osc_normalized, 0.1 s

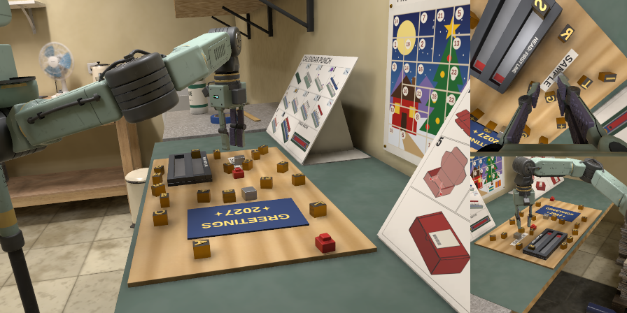R 696 120 938, 0 0 -100, 78 63 0, 31. Camera 584 -831 1177, 12 95 -28, 99 -14 -7

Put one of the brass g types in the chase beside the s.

[0.056, -0.061, -0.013, 0.004, 0.011, 0.122, 0.48]
